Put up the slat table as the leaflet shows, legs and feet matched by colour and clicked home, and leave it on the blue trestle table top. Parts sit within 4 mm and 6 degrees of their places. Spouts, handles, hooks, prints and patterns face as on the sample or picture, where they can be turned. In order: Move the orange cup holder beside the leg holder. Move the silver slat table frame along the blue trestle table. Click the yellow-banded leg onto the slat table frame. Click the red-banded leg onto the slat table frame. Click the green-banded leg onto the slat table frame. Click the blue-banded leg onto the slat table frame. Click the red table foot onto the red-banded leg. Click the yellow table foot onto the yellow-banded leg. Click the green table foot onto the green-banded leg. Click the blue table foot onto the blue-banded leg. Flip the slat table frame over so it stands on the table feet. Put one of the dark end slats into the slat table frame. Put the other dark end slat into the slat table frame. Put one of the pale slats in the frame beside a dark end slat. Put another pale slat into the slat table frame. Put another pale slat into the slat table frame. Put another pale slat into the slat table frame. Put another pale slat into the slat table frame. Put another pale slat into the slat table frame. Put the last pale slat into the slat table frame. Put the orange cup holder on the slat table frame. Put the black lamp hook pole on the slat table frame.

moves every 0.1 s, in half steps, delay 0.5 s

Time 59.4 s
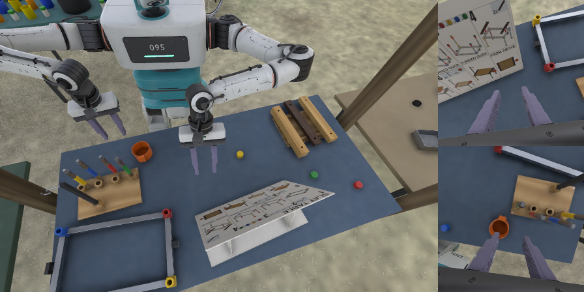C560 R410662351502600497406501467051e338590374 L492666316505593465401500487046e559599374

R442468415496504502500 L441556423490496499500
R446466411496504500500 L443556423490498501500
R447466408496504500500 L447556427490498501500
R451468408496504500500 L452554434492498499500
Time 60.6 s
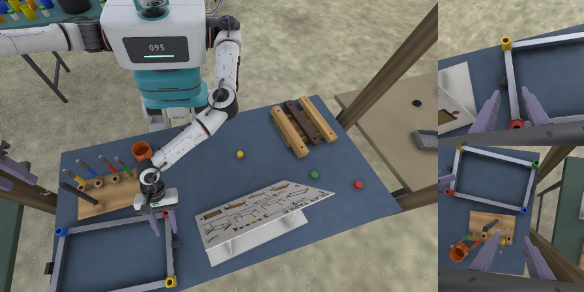C560 R371639295503600494403501475050e343588370 L460700274509587451402500482046e508623357

R497606488496504502500
R500608496496504500500
R502610498496504500500e472540507
R502610498498504500500e484540505
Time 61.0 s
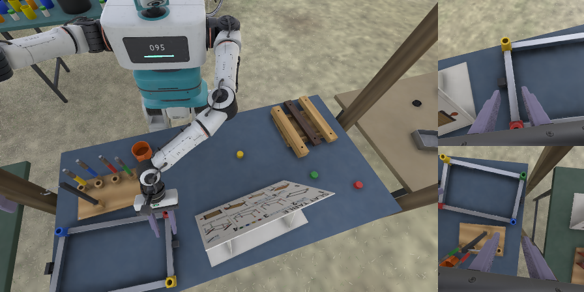C560 R364644279503600492403501477050e358591359 L460700274509587451402500482046e508624357

R500604498498504498500e490544501
R500598498e496542500
R500580500498502500500
R502556500
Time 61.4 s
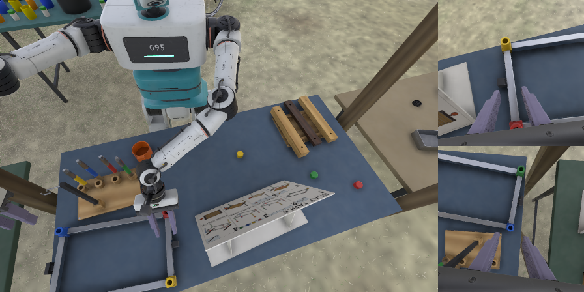C560 R364667276502599490402500479050e355601358 L460700274509587451402500482046e508624357

R500530500
hold
hold
hold
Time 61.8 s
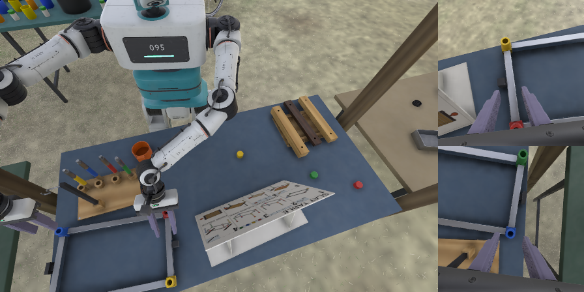C560 R364689276502599489402500482050e353610358 L460700274509587451402500482046e508624357

R500500500
hold
R500512500 L500512498
R500528500 L498528498
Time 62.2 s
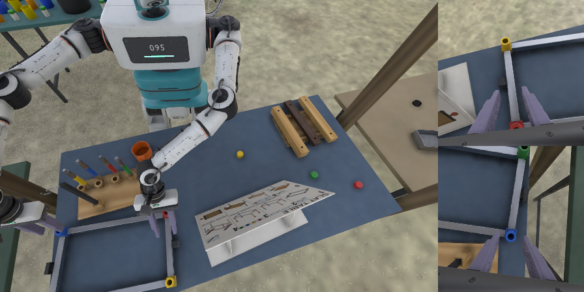C560 R364695276502599488402500482050e353614357 L460700274509587451402500482046e508624357

R500544500 L498542498500502500500
R500554500 L500550498
R500546500 L500548500
R502532500 L498534500
R500518500 L500516500
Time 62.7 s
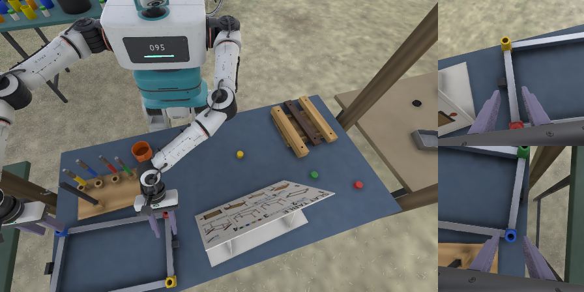C560 R364697276502599488402500482050e353615357 L460702274509587451402500482046e507624357

L502506502
hold
L500500500
hold
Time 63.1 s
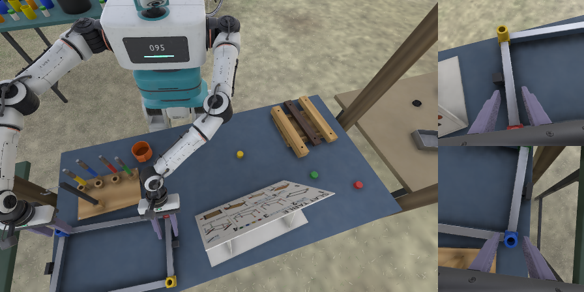C560 R364707276502599488402500482050e355620356 L459712274508587451401500483046e504630358

R500500500500502500460 L500500500500500500460
R500500500500502500460 L500500500500500500460
R500500500500500500460 L500500500500500500460
L500500500500500500464
hold
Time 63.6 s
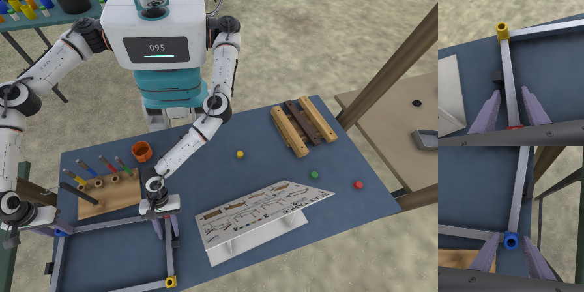C560 R364708276502599488402500482050e356621356 L459713274508587451401500483046e504632358

R500500500500500500467
hold
R500494500 L500496500
R500488500 L500488500
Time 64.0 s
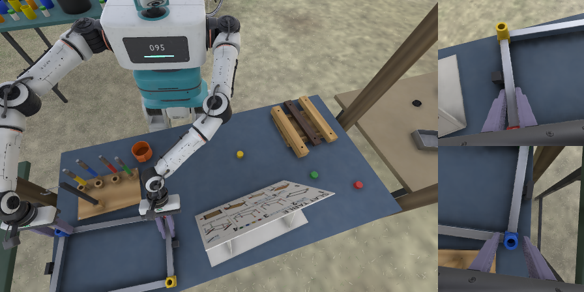C560 R364708276502599488402500483044e356621356 L459713274508587451401500483020e504632358

R500474500 L500476500e503478494
R500462498 L500462498
R500454498 L500454500
R500452500 L500450500
R500452500 L500452498
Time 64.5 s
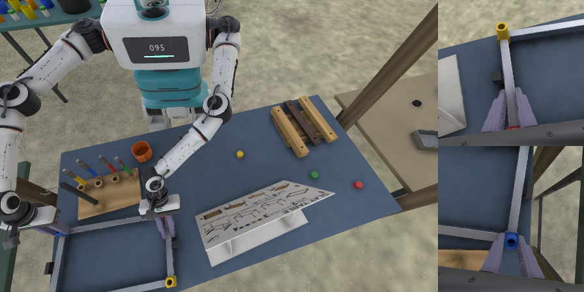C560 R364708276502599489402500483027e356621356 L459713274508587451401500483020e504632358

R500458500e488474505 L500458500
R500474498e494482503 L500474500
Re496494502
R500498500 L500498500
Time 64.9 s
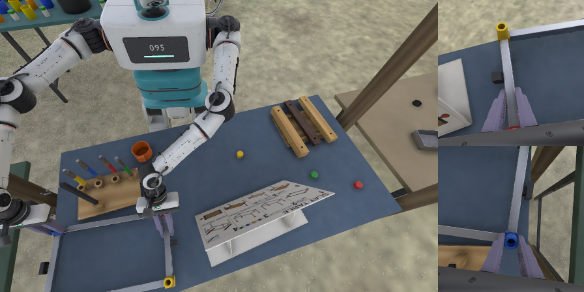C560 R364700276502599489402500483027e354618357 L459706274508587452401500483020e506627357

L500498500496500500500
R500496500496500498500
hold
hold
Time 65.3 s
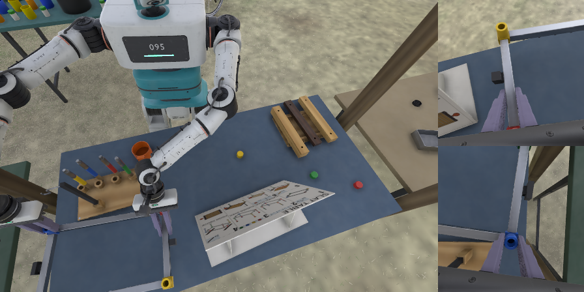C560 R364693276502599489402500483027e353613357 L459698274508587451401500483020e507622357

R506476497 L506476501
R514452499 L513452505498498500500
R518428500500498500500 L519430508
R522416504500498500500 L523418512498498500500
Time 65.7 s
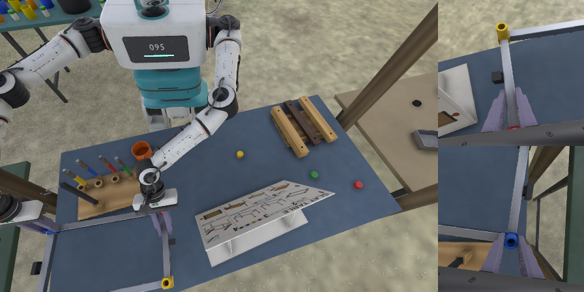C560 R364693276502599488402500483027e352613358 L459699274508587451401500483020e508622357

R525410506e502456502 L525410512
R525410510e503452506 L525410512e538446502
R525410514498500498500e499454508 L525410514e537444505
R526410518e499458508 L526410518e537448507
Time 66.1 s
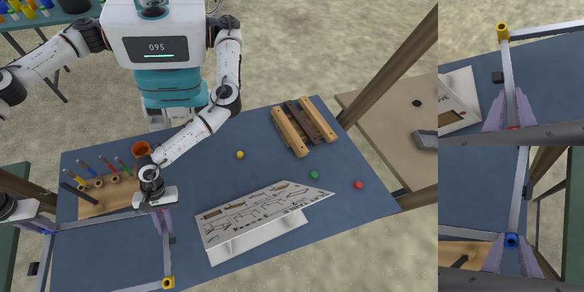C560 R365687276502599488402500482027e352611358 L461692275509587451402500482020e510620356

R524412522e499460508 L526412522e537454509
R526412526e499460512 L526412522e537456511
R525414534e493460515 L527414528e538456515
R526418542e490462521 L526420538e540458516
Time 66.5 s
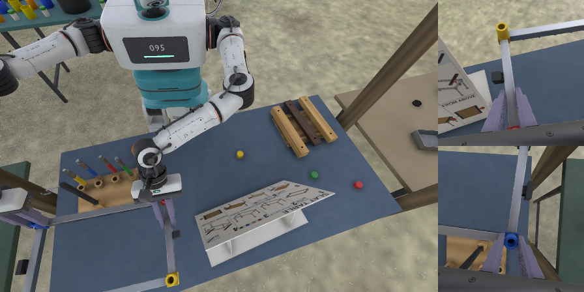C560 R371668277502599488402500481027e352602359 L467673277509587451402500481020e518609356

R525428554500500498500 L527428550e542460522
R524440566 L526440562498502500500e546466524
R521456580500502498500 L523458572e551474525
R519474593500504500500 L519476581498504500500e553482527
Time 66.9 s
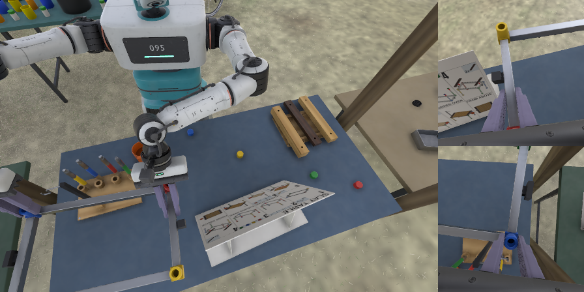C560 R376649283502599488402500481027e352593361 L472654282509587451402500481020e526599359

R517490601502504498500 L518490583498506500500e551490527
R514498603502504498500 L516498583500506498500e544494524
R511504601502504498500 L512502583500506498500e538494523
R511506595 L510506581e534494523
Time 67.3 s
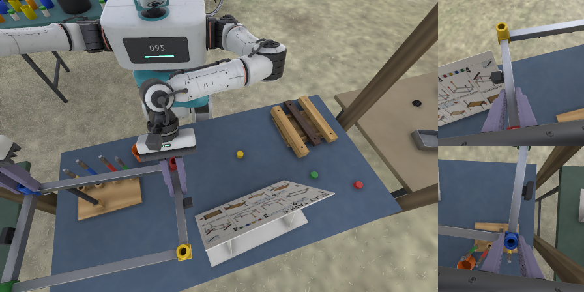C560 R382634295502599487402500482027e348586367 L478640294509587451402500482020e535590364

R507504578 L508506568498502500500e524496518
R505502554502500500500 L507504550498502500500
R503502530 L504502526
hold
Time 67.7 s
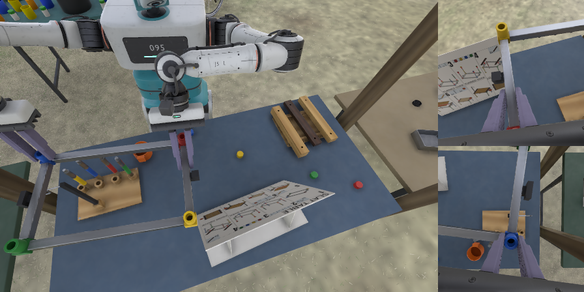C560 R386632316502599486401500486027e337585378 L481638312507586450401499485020e546588369

hold
hold
B499500500
B493500500
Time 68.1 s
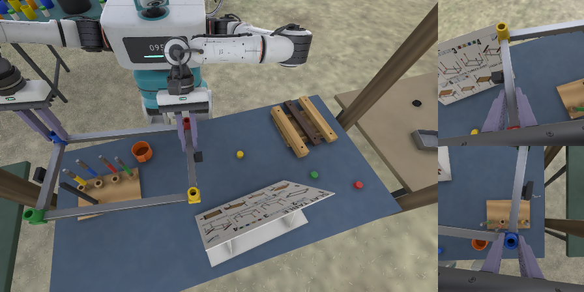C560 R387633331502599486401500487027e330586386 L483639325506587450401499486020e552587373

B481500500
B467500500
B455500500
B446500500
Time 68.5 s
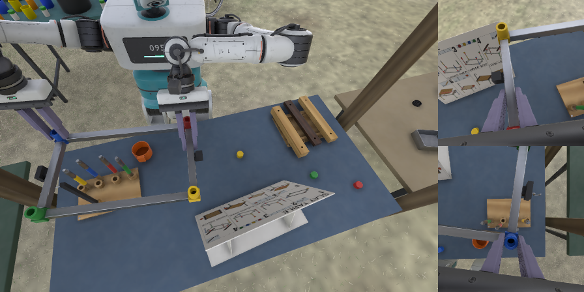C560 R387633332502599487401500487027e330587386 L483639326506587451401499486020e552587373

B440500500
B439500500
B440500500
B445500500
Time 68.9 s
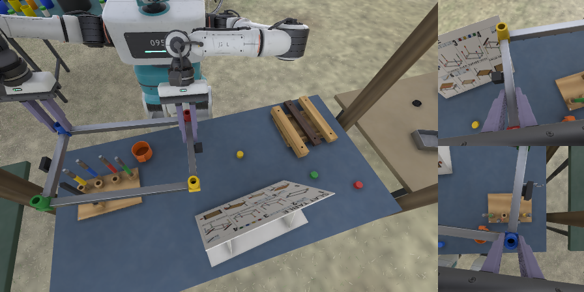C560 R387634341502599487401500487027e330587394 L482639336506587451401500487020e552587381

B453500500
B463500500
B475500500
B489500500
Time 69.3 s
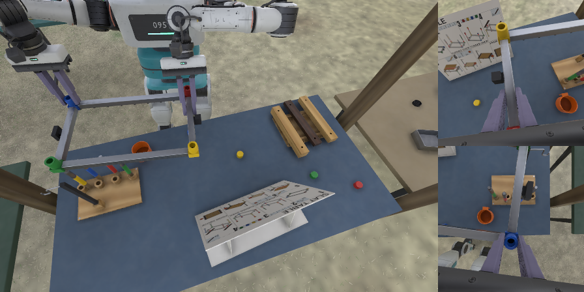C560 R385633368502599487401500487027e328587419 L480639362506587451401499486020e550587406

B499500505
B502500515
B501500528
R502498502 B500500540
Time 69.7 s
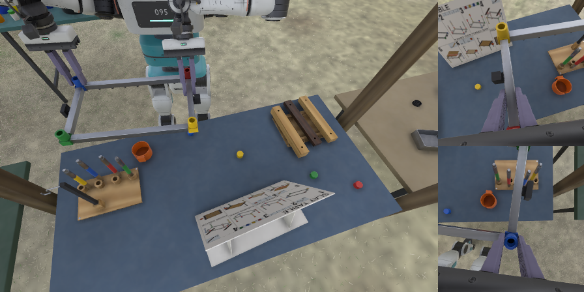C560 R383633388502599487401500487027e326587440 L479639382506587451401499486020e549587428

L504498500 B499500551
R502500498 B499500560
L502500500 B499500567
R500498500 B500500571
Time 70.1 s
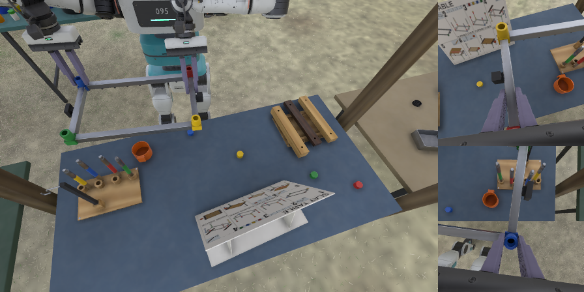C560 R386634386502599487401500484027e327587441 L482639383508587451401500484020e550586432

B500500574
B500500576
L502498500 B500500575
B500500571
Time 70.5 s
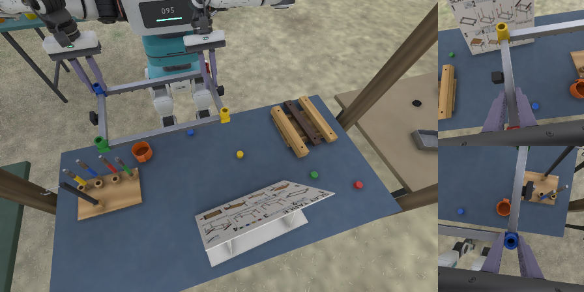C560 R406634378504599488405500468027e337587423 L501639391516587453405500468020e558587448

B500500565
B500500557
B500500548
L500498498 B500500537
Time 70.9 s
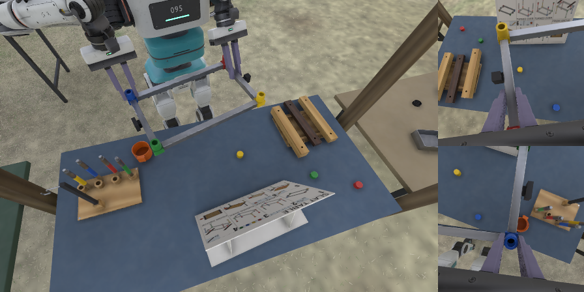C560 R435634372507599489415500447027e357586401 L524639406526587458415499447020e567587475

B500500525
R496500498 L498498498 B500500512
R494500499 L498496498 B503500499
L498496498 B512500485
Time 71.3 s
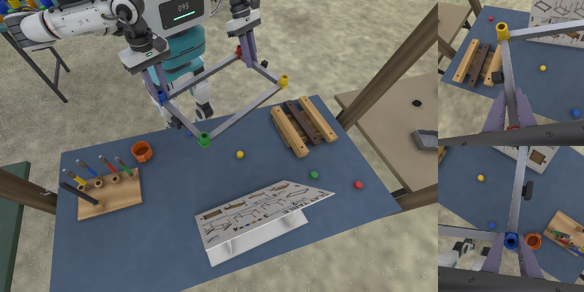C560 R459633372509599490427500432027e379586385 L540639423533587463427499432020e569587499

B523500470
B535499456
R500500496 L501500494 B544498445
B550497436
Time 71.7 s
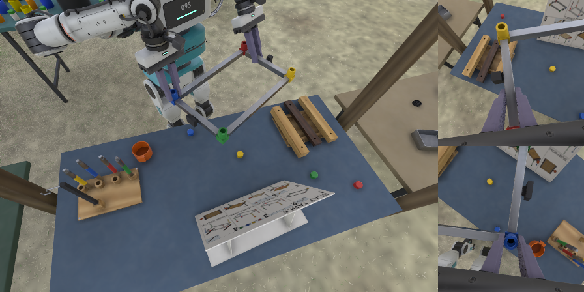C560 R467634373509599491431500428027e388587379 L545639429536587466431499427020e569587510

B554496431
R498500500 B555496429
B554496430
B551497435
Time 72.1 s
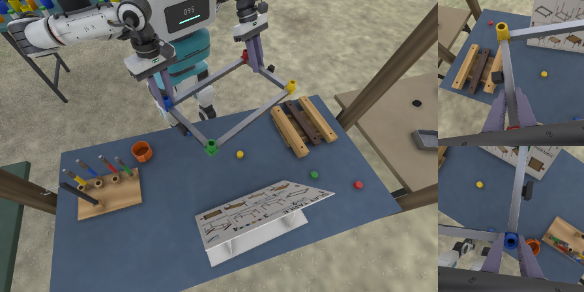C560 R461633363508599490424500435027e384587378 L544639410532587462424499435020e575587492

B545498443
B536498453
B526499466
L500496504 B515500480
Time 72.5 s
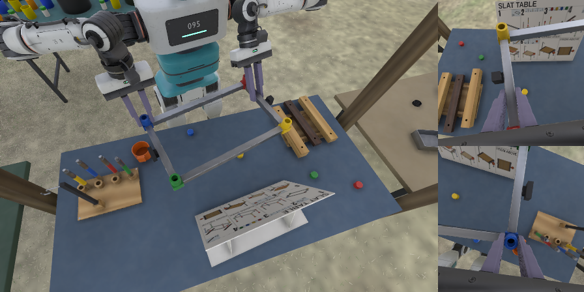C560 R446634344506599489412500453027e374587375 L537639372523587456412499453020e585587447

R502494504 L502496504
L505496506
hold
hold
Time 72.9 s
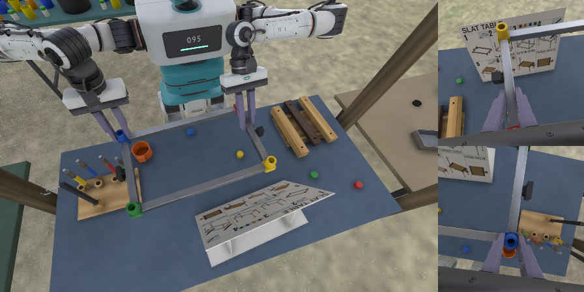C560 R432634331504599488405500468027e366587374 L527640344516587453405500468020e586587408

hold
L502498498
R500498502
hold
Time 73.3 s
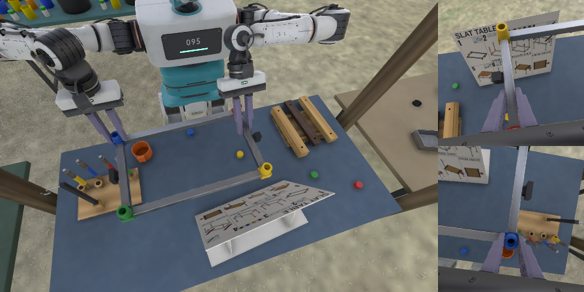C560 R430633330504599488405500470027e364587374 L525639341515587453405499469020e585587400

hold
R507518509 L507518511498500500500
R518542516 L516542523
R526568522 L525568528
R531586527498500500500 L529584527
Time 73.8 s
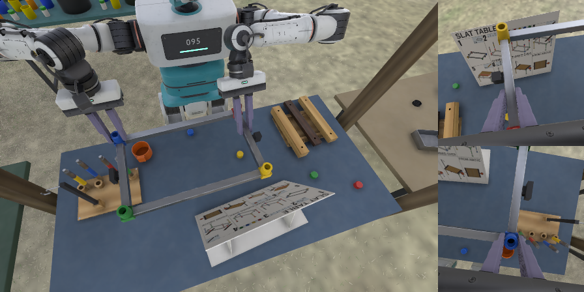C560 R430634330504599488405500470027e364587374 L526639341515587453405499469020e585587400

R531596527e503520488 L529594529
R528598525e507520485 L525596532500500500500e526544516
R526598526500498498500e510522481 L523596534500498500500e520544516
R528596525 L525594534e522548518
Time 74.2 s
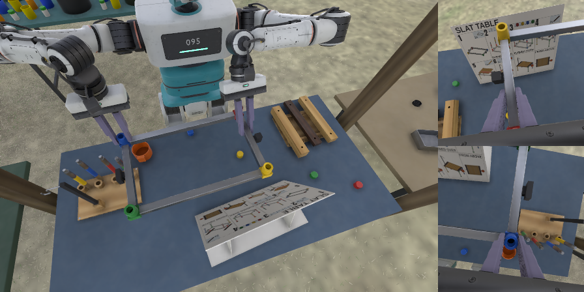C560 R433640332504599488405500469027e364588373 L528646344515587453405499469020e588589401

R531594527 L529594533e520550522
R533594531 L531594535
R534592537 L532592539
R532590543 L530588541
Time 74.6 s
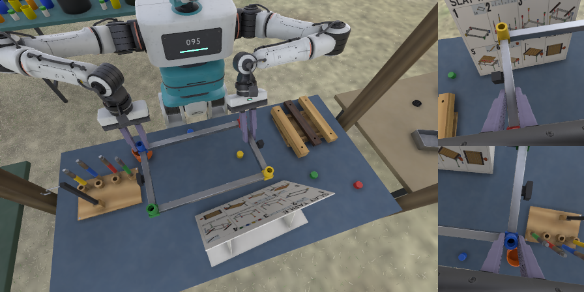C560 R439661338504599487405500469027e365593370 L534667350515587453405499468020e595600405

R528584548 L526584546
R525578548e543534468 L521576548e515540531
R520562538500498500500 L516560541e508526523
R513544527 L509542529
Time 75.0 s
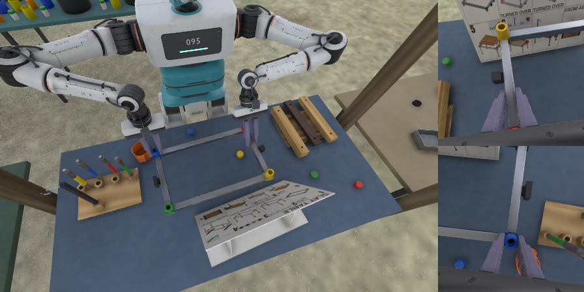C560 R446683344504599487405500469027e370598364 L541689358516587453406499467020e600611410

R507528513 L501526514
R502518504 L498516504
R502508498 L498506498
R502506498500498500517 L498504496500502500520
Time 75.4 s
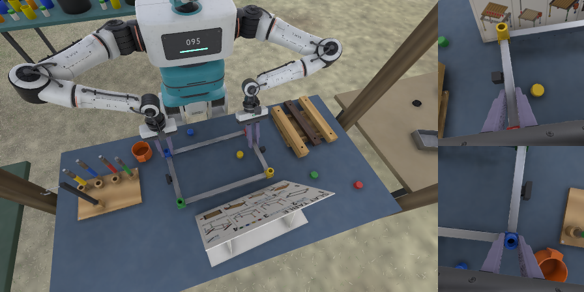C560 R452702354504599487405500469027e379606356 L547707368516587453406499467020e604622418

hold
hold
R498500500
hold
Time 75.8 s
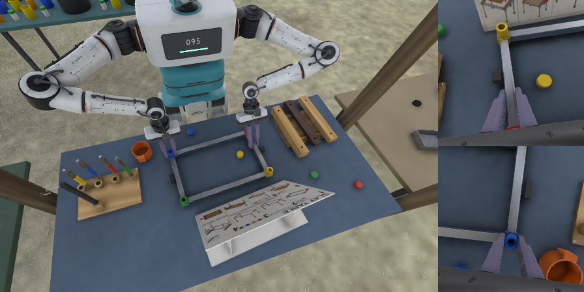C560 R453708357504599487405500469027e383610354 L548713371516587453406499467020e605626420

hold
hold
hold
R500490500 L500490500
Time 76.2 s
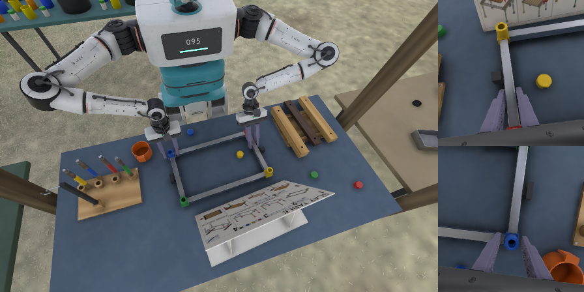C560 R454708357504599488405500468044e383611354 L548714371516587453406499467034e604626420

R500480500 L500478500
R500468502 L500466500
R498456498498502500500 L504460500
R490442483496512498500 L520462496504500500500
R479434464492522497500e466464525 L539468492508500501500
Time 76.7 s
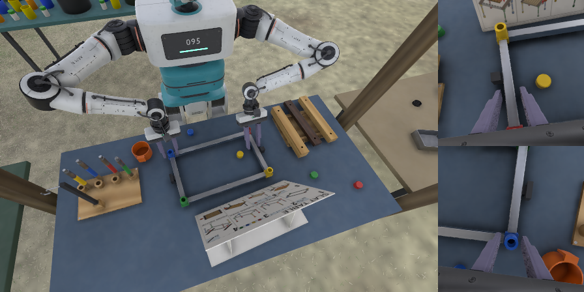C560 R453708357504599488405500468044e383611354 L548714371515587453405499467040e604626420

R464436441490526497500 L561474486513500505500
R453444424488530499494 L579480481515500507500
R446454413486532499500 L586486478517500506500
R443462407486532499500 L588490478516500505500
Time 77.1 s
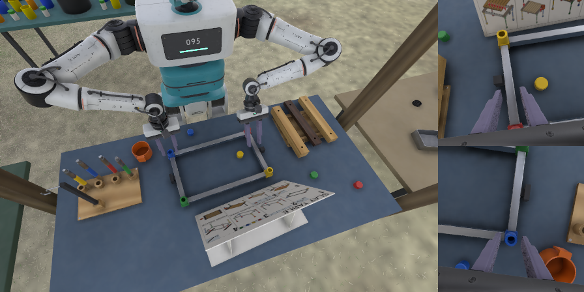C560 R453701357504599487405500468044e381607355 L548707371515587453405499467040e606623422

R439466409486530501500 L590492478516500505500
R432466414486530501500 L591496480516500505500e502486520
R423466425486532501500 L583500480514500505500e501488506
R412466436486532503500 L573506485512500503500e500496498
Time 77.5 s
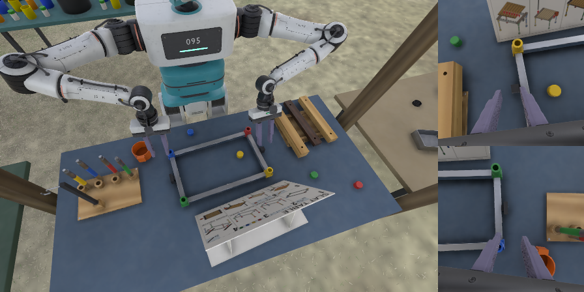C560 R446688345503598479401500487044e372601362 L561701368513591461405499467040e610615435

R403464451486530505500 L551514489510502503500e497500488
R398464465486530505500e460508548 L530518493508502501500
R394466482486532505500e461510552 L514510497
R391466494486532505500
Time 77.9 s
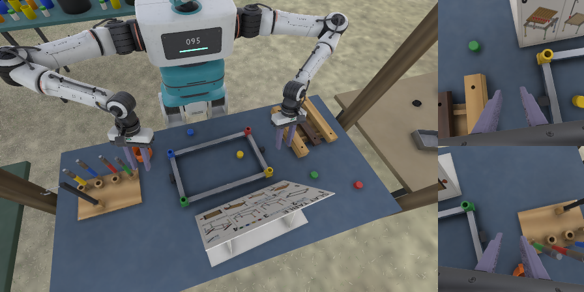C560 R432680325497595469401501511038e364601369 L580699363509596472406499467040e612612442

R388470506487532507500
R391470512489532509500
R395474514489530509500
R401480511491528509500
